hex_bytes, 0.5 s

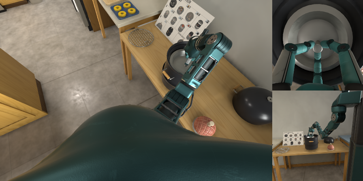R 297 542 467, 14 96 23, 46 15 -87, 18, tips 0 -17 152, 15 8 151, -16 9 151. Base. Camera 776, 0 89 45, 100 0 0

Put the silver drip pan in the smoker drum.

77D854A2D800800800FAC800800800800800800800800800800800800
